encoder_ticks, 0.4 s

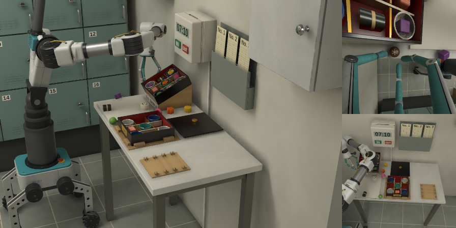R joints 112 28 -100 81 -84 102 80, 592 -129 60, -13 -24 -96, -88 48 0, 31, tips 0 -41 199, 11 6 199, -11 6 199. Torso joints 190. Base. Camera -275 -2469 1047, 36 83 -43, 92 -40 0
3325,2369,909,2971,1097,3206,2960,31,0,-41,199,11,6,199,-11,6,199,190,0,0,2048

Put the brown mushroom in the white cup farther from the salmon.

3318,2374,906,2977,1092,3199,2961,34,0,-45,199,11,6,199,-11,6,199,190,0,0,2048
